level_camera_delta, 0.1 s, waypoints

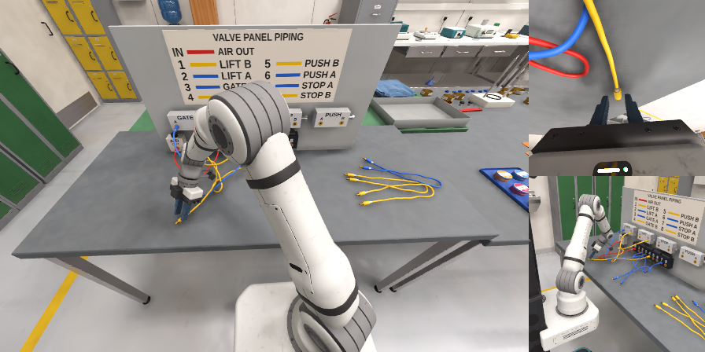R -291 568 367, -33 85 -41, 78 -1 -63, 29. Base. Head -3 46. Camera 597, 0 72 70, 100 0 0

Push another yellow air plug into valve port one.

R502511499500500500500 B500500500 E501500
